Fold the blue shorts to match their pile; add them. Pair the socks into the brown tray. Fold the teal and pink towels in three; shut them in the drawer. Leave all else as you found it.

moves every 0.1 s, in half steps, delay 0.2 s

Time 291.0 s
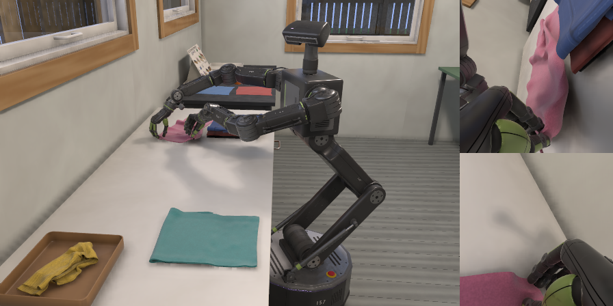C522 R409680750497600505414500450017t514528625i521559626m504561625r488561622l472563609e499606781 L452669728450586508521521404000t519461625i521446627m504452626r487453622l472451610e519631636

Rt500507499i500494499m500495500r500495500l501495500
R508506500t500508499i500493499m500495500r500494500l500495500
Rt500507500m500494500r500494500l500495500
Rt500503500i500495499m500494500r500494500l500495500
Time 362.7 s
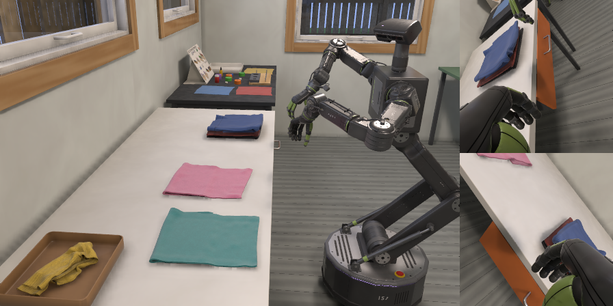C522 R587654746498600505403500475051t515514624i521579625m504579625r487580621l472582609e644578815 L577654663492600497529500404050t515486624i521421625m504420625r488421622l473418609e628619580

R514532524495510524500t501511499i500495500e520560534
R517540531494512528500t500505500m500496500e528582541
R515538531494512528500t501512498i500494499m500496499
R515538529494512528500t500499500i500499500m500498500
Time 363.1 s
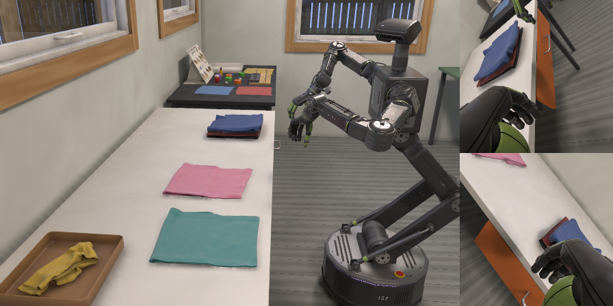C522 R588657748490599504403491478046t515517624i521577625m504578625r487576621l472578609e646584818 L577654662492600498529500404050t515486624i521421625m504420625r488421622l473418609e628619580

R514536527494512528500m500499500
R514538527495510530500t499495501
R514538527495510530500e537570516 Le500498500
R510536526496510530500e531564509
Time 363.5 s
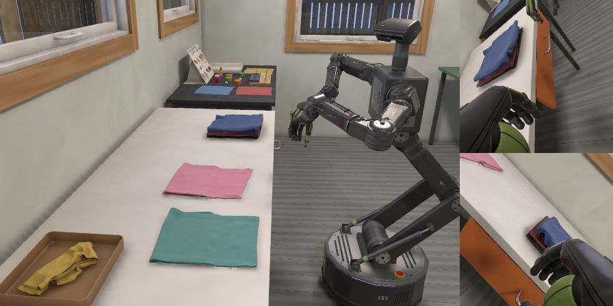C522 R590666754470595501405470488038t515521624i521574625m504575625r487575621l472577609e653600825 L577654663492600497529500404050t515486624i521421625m504420625r488421622l473418609e628619580

R503536524499508531500
R499536523499506531500
R501538522501506531500e514554497
R501538522501508531500
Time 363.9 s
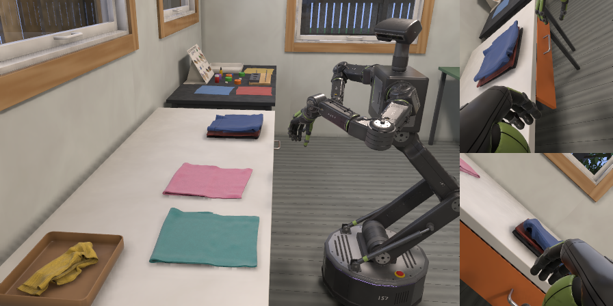C522 R591674760449586501414450495040t515519624i521574625m504574625r487575621l472577609e660613827 L577654663492600497529500404050t515486624i521421625m504420625r488421622l473418609e628618580

R501538522499508531500
R501536520499506531500
R501540520499506531500
R501538520499506531500
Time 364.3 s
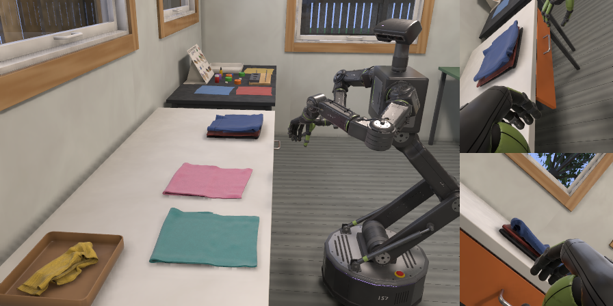C522 R590682765431573503427431500040t515519624i521574625m504574625r487575621l472577609e661624826 L577654663492600497529500404050t515486624i521421625m504420625r488421622l473418609e628618580

R499538521500506529500
R489532517501506524500
R480528513500506518500
R476526512501504514500e475528473
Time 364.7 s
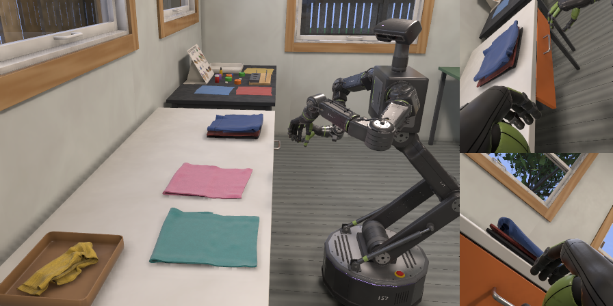C522 R589690770417555506445417504040t515519624i521574625m504574625r487575621l472577609e658635821 L577654663492600497529500404050t515486624i521421625m504420625r488421622l473418609e628618580

R476526512503504514500
R476526514503506514500
R478524513501506514500
R487512507
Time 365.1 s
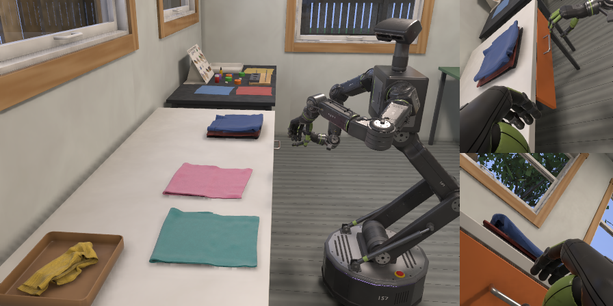C522 R584696772410544509457410504040t515519624i521574625m504574625r487575621l472577609e654642816 L577654663492600497529500404050t515486624i521421625m504420625r488421622l473418609e628618580

hold
R502498500
hold
R500500500
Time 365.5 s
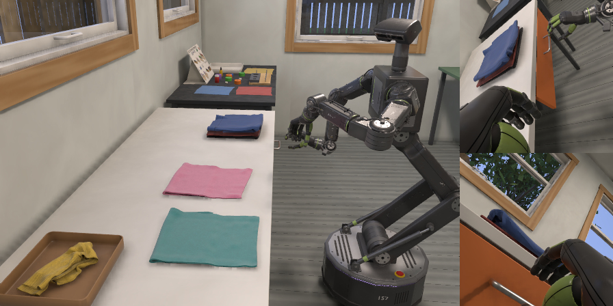C522 R581699774408538512463407505040t515519624i521574625m504574625r487575621l472577609e652646812 L577654663492600497529500404050t515486624i521421625m504420625r488421622l473418609e628618580

R496500501
R492502502
R490502502
R492502502
R492502502
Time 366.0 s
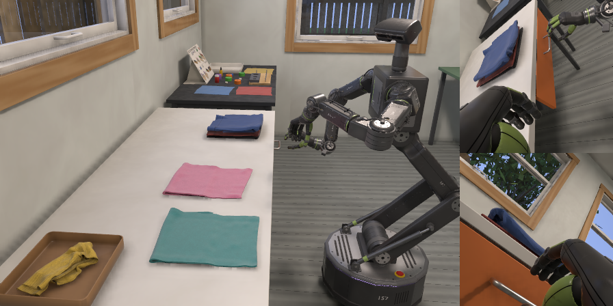C522 R580700774408538512462408505040t515519624i521574625m504574625r487575621l472577609e652646812 L577654663492600497529500404050t515486624i521421625m504420625r488421622l473418609e628618580

R492502502500500502500
R490502500
R490502500
R492502502
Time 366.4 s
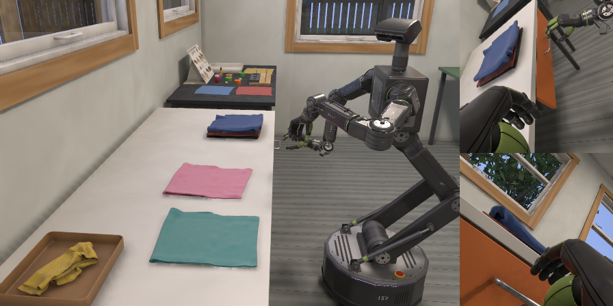C522 R577701775408537512463407505040t515519624i521574625m504574625r487575621l472577609e651647811 L577654663492600497529500404050t515486624i521421625m504420625r488421622l473418609e628618580

R492502502
R492502502
R492502502
R492504502
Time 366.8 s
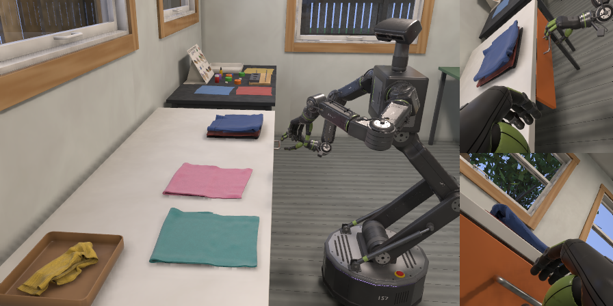C522 R575702775408537512463407505040t515519624i521574625m504574625r487575621l472577609e650648809 L577654663492600497529500404050t515486624i521421625m504420625r488421622l473418609e628618580

R492504500
R490502500
R490502502
R492502502
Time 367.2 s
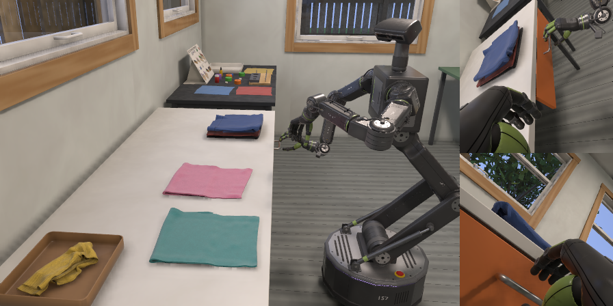C522 R573703775408537512463407505040t515519624i521574625m504574625r487575621l472577609e649648808 L577654663492600497529500404050t515486624i521421625m504420625r488421622l473418609e628618580

R492502502
R492502502
R492502502
R492502502e488500494
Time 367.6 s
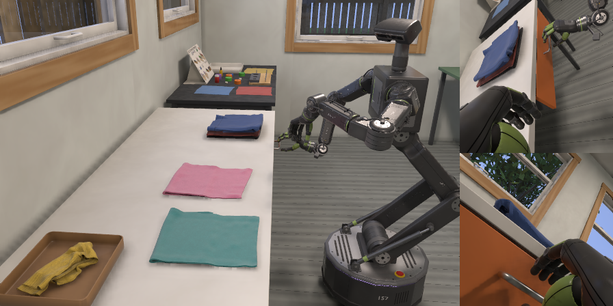C522 R570704775408537512463407505040t515519624i521574625m504574625r487575621l472577609e648649807 L577654663492600497529500404050t515486624i521421625m504420625r488421622l473418609e628618580

R490502502
hold
R498500500
hold
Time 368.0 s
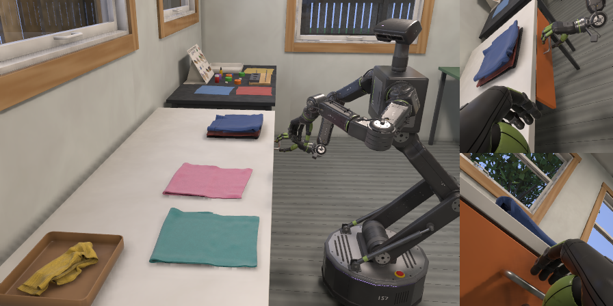C522 R568704776408537512463407505040t515519624i521574625m504574625r487575621l472577609e647649806 L577654663492600497529500404050t515486624i521421625m504420625r488421622l473418609e628618580

hold
Rt500502500i500499500m500499500r500499500l500499500
Rt500505500i500495500m500496500r500495500l500495500
Rt500505500m500496500
Rt500505500i500495500m500496500r500495500l501495500
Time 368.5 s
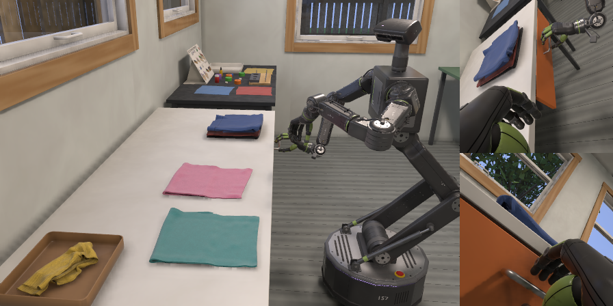C522 R568705776408537512463407505038t515520624i521573625m504574625r487574621l472576609e646649806 L577654663492600497529500404050t515486624i521421625m504420625r488421622l473418609e628618580

Rt500504500i500495500m500496500r500496500l501495500
Rt500504500i500495500m500496500r500496500l500495500
Rt500504500i500495500m500496500r500496500l500495500
Rt500504500i500495500m500496500r500496500l500495500
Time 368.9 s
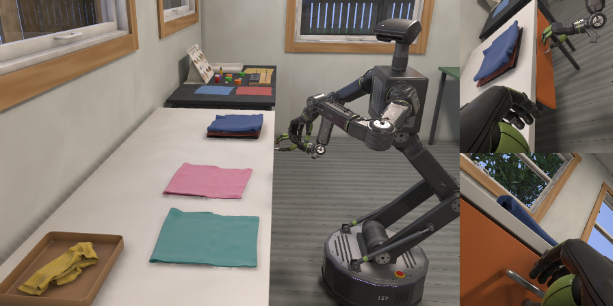C522 R568705776408537512463407505026t515526624i521566625m504568625r487568621l473569609e646649806 L577654663492600497529500404050t515486624i521421625m504420625r488421622l473418609e628618580

Rt500504500i500495500m500496500r500496500l500494500
Rt500504500i500495500m500496500r500496500l500495500
Rt500505500i500495500m500496500r500496500l500494500
Rt500505500i500495500m500496500r500496500l500494500
